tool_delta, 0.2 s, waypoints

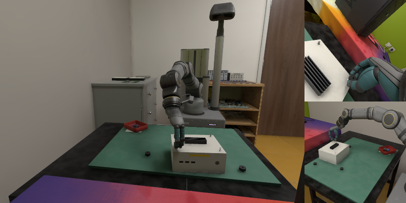R 81 242 489, 0 100 0, 2 0 -100, 14, tips 13 26 104, 20 52 105, 5 53 105. Base. Camera 1010, 0 21 98, 100 0 0

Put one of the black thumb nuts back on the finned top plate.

R500500503500500500486t500507498i500498500m500495498 B500500500
